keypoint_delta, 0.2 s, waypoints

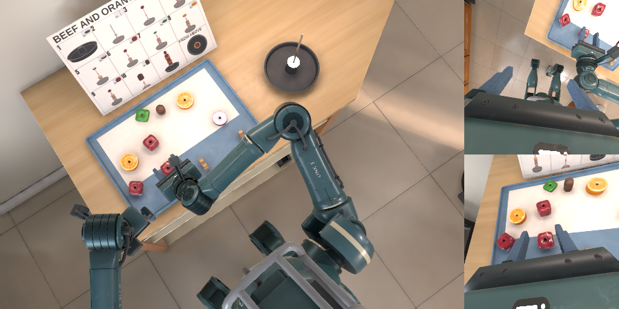R -186 1234 255, -49 67 56, 75 0 66, 53. L -218 987 45, 0 100 0, 69 0 73, 110. Base. Camera 2153, 0 97 23, 100 0 0

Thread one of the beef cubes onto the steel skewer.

R501534501500500500501500499 B500500500
